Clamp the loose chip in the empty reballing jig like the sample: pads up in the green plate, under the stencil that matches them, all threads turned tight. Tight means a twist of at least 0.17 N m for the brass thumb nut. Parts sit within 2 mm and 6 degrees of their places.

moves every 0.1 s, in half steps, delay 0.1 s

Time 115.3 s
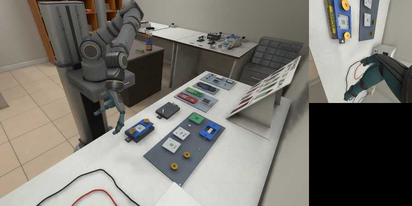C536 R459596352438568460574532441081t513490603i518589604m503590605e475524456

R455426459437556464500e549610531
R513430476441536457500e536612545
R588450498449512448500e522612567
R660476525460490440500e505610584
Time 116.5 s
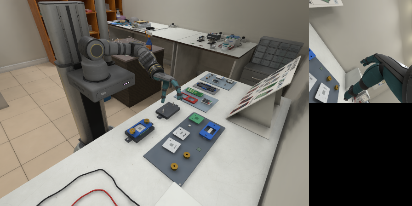C536 R522584377518575437555439443081t513490603i518589604m503590605e475576492

R582512598514468470500e456550527
R564510585513472476500e462542519
R548508570511476482500e469536513
R535506553509482485500e476526510
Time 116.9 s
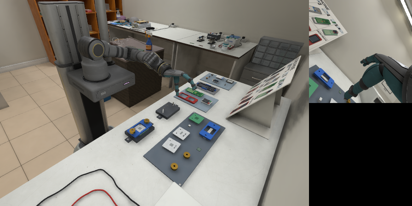C536 R537586394543574448554433449081t513490603i518589604m503590605e467585498

R524504537506488491500e485518505
hold
R505502507
hold
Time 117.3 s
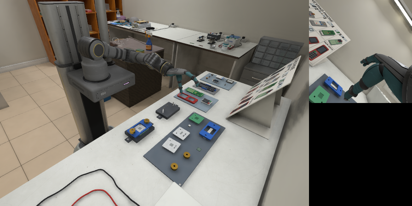C536 R542587401550573453554432451081t513490603i518589604m503590605e463589499

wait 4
R499500496
hold
R499498496
R499498496
hold
hold
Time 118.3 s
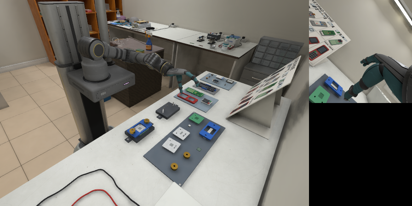C536 R541587401550573454554432451081t513490603i518589604m503590605e463589499

hold
R506516491510500510500e520460500
R515530484522500522500e542418495
R520540479529500530500e554398485
R522540478531498532500
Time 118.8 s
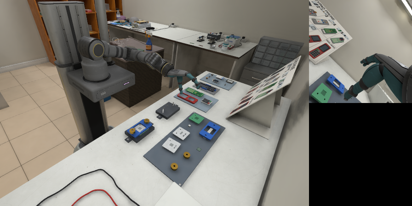C536 R543591400544580459559440446081t513490603i518589604m503590605e469578498

R522540478531498532500
R522540478531500532500
R522542478530500534500
R522542478530500534500
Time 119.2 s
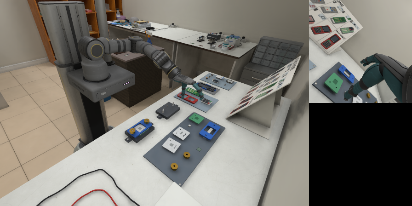C536 R547599396527593476569464437081t513490603i518589604m503590605e478565489

R522542478531500532500
R520540477529500530500
R516534481526500527500
R511526484518500522500
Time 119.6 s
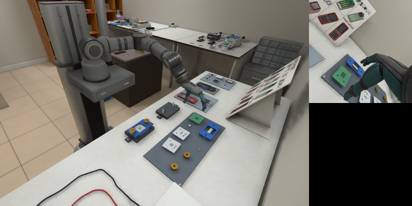C536 R550606394510599492573487433081t513490603i518589604m503590605e483561480

R506514489512500512500
hold
hold
hold
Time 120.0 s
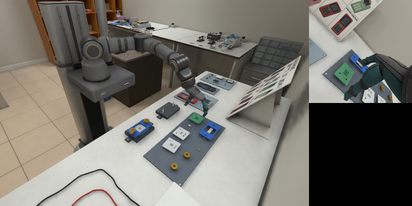C536 R551609392500600501574500432081t513490603i518589604m503590605e486560472

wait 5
R500500500
hold
hold
hold
R508514501t500502501i500498501m500497500e503518496
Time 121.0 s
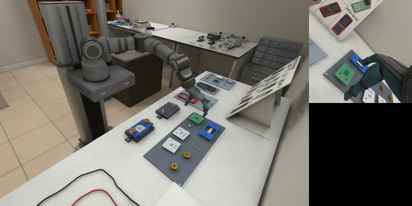C536 R551609392500600501574500433081t513490603i518589604m503590605e486560472

R516530501t500505501i500495501m500495500e503524492
R522546502t500504501m500495500
R522552502t500506500i500495500m500495500
R516550501t500505500i500496500m500495500
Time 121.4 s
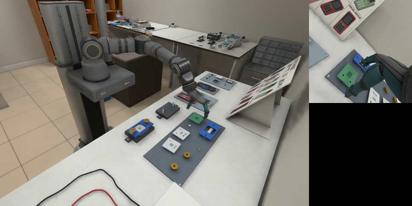C536 R554616393500600501574500433076t513495604i518583605m503584605e486564471

R510544500t500504500i500498500m500499500
R504534499t500508501i500495501m500497500
R500524500t500501500i500499500m500498500
Rt500499500
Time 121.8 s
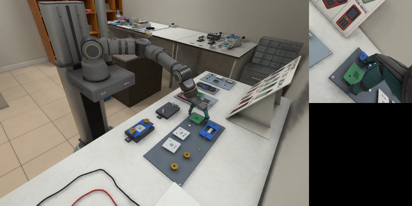C536 R556622393500600501574500433066t513501605i518579606m504581605e487567470

R500504500
hold
R498500498t500502500i500498500m500497500
Rt500508500i500492500m500492500
Rt500511500i500488500m500488500
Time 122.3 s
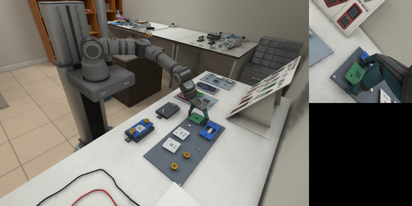C536 R556624393500600501574500433065t513500605i518578605m504578605e487567470

Rt500502500i500498500m500499500
Rt500506500i500497500m500499500
Rt500509500i500496500m500499500
hold
R500494498t500509500i500493500m500496500
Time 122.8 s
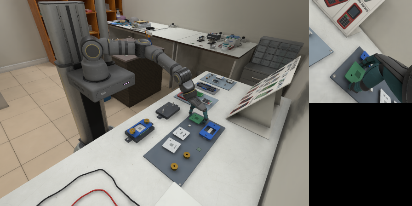C536 R556624393500600501574500433053t513507605i518572605m504573605e487567470

R500486498
R498472500m500495499e499492504
R496460501t501509499m500496499e499492506
R480450509e494482523
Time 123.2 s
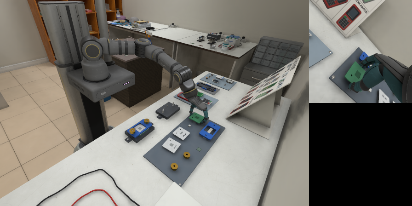C536 R556621393500600501574500433052t513507605i518571606m504572605e487566470

R462448519
R434462537
R414478549e464482583
R402494555
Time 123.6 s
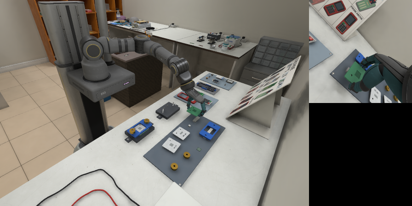C536 R550613396501600500574500433052t513507604i518571606m504572605e485562476

R402498555
R409502550
R421506544e454494561
R439516534e463506546
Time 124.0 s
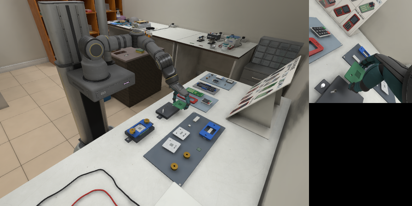C536 R532613407501600500574499433052t513507604i518571606m504572605e475560494

R457528523
R475532512
R487528504
R496518499
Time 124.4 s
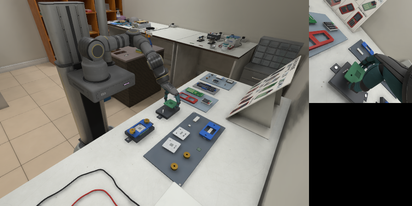C536 R525617411501600500574500433052t513507604i518571606m504572605e472561497

hold
hold
hold
hold
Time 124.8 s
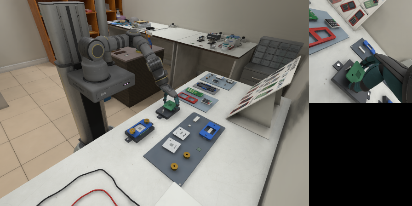C536 R525619412500600500574500433052t513507604i518571606m504572605e471562497

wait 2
R495496493
R490494488
R486496485
R486502485
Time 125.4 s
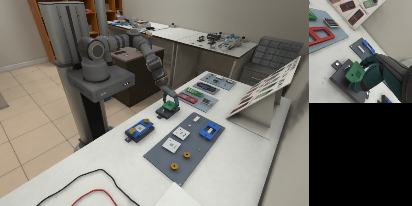C536 R524618411500600501574500433052t513507604i518571606m504572605e472562497

R490504490
hold
hold
hold
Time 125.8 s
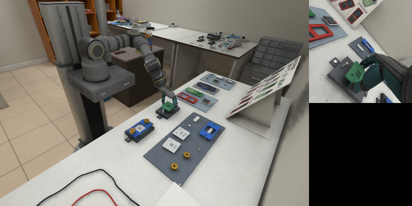C536 R523619409500600501574500433052t513507604i518571606m504572605e472562496

hold
R500500498498498502500
R500502500491498504500
R500504500486500508500
R500506502482500509500
R500506500484500507500
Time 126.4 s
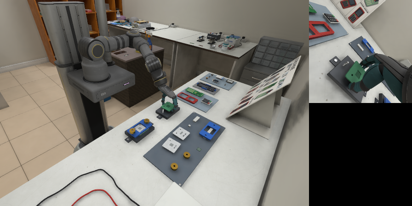C536 R522620409496600494574498433052t513507604i518571606m504572605e471564498

R500506500
R500504498
R500504498
R498504498
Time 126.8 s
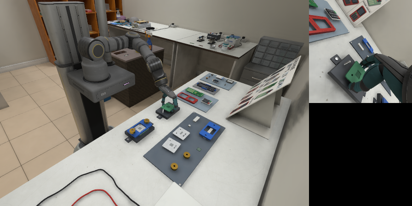C536 R523621409495599490574497433052t513507604i518571606m504572605e470565499

R498506498
R498506498
R498506498
R500500498
hold
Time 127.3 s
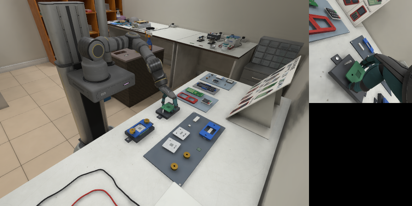C536 R523621409495599490574497433052t513507604i518571606m504572605e470565499

hold
hold
R498500498
hold
hold
R500498498
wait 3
R500502498
hold
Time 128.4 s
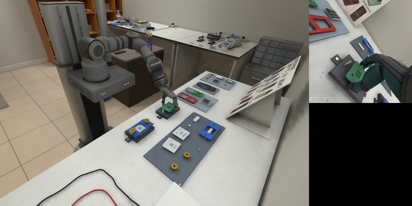C536 R523621409495599490574497433052t513507604i518571606m504572605e470565499

R498504498
hold
R498504498
R500500498t499509500
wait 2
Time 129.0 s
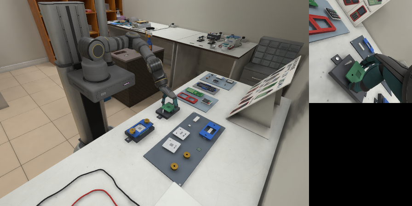C536 R523621410495599490574497433052t513507604i518571606m504572605e470565499

hold
R498500498
hold
Rt500505500i500498500m500499500
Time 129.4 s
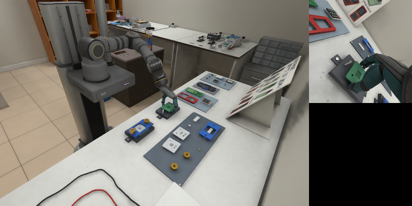C536 R523621410495599490574497433052t513507605i518570606m504572605e470565499

Rt500499500i500499500m500499500
Ri500501500m500501500
Rt500498500i500502500m500502500
Rt500498500i500503500m500503500
